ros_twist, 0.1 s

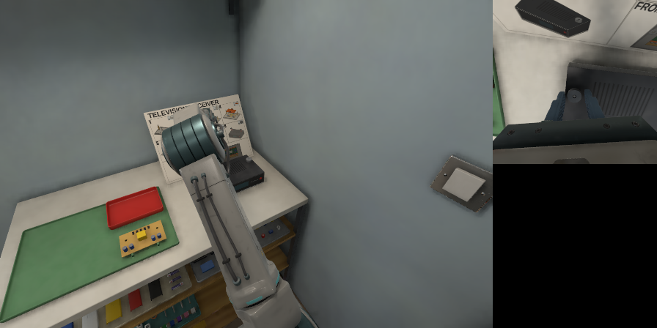R 660 -95 930, 0 0 -100, 23 -97 0, 34. Base. Camera -1 108 1484, 69 -39 -61, -49 -87 0

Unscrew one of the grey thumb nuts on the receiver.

twist: {linear: {x: 0.000, y: 0.000, z: 0.000}, angular: {x: 0.00, y: 0.00, z: 0.00}}
gripper: {position: 0.034}
cmd_vel: {linear: {x: 0.000, y: 0.000}, angular: {z: 0.00}}
